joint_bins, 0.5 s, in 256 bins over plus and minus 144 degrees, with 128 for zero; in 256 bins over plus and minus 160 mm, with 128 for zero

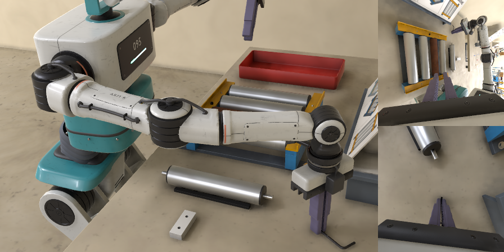R joints 86 16 -88 33 -93 88 58, 645 -235 12, 0 0 -100, 66 76 0, 4. L joints 84 75 -55 103 134 -92 40, 385 245 266, 0 -70 -71, 0 -71 70, 16. Torso joints 280. Base. Camera 677 -1054 755, -31 80 -51, 95 32 -8

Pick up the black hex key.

131 129 128 129 128 131 129 0 128 128 128 128 128 128 128 33 128 128 128 128
